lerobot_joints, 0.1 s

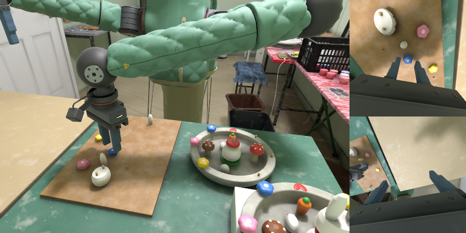R joints 114 52 -94 101 -73 102 -130, 755 -302 296, 0 0 -100, 0 -100 0, 110. L joints 104 25 -108 98 101 -77 43, 781 -3 45, 0 0 -100, -44 -90 0, 38. Torso joints 484. Camera 1185 274 406, -83 -21 -51, -25 97 1
{"right_j1.pos": 114.2, "right_j2.pos": 52.2, "right_j3.pos": -94.2, "right_j4.pos": 100.6, "right_j5.pos": -73.0, "right_j6.pos": 101.7, "right_j7.pos": -130.5, "right_grip.pos": 100, "left_j1.pos": 104.4, "left_j2.pos": 25.2, "left_j3.pos": -108.0, "left_j4.pos": 97.7, "left_j5.pos": 101.0, "left_j6.pos": -76.7, "left_j7.pos": 43.1, "left_grip.pos": 34, "t1.pos": 484.3}

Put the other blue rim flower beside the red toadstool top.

{"right_j1.pos": 114.2, "right_j2.pos": 52.2, "right_j3.pos": -94.2, "right_j4.pos": 100.6, "right_j5.pos": -73.0, "right_j6.pos": 101.7, "right_j7.pos": -130.5, "right_grip.pos": 100, "left_j1.pos": 103.9, "left_j2.pos": 25.2, "left_j3.pos": -108.2, "left_j4.pos": 97.7, "left_j5.pos": 100.5, "left_j6.pos": -76.3, "left_j7.pos": 43.3, "left_grip.pos": 34, "t1.pos": 484.3}
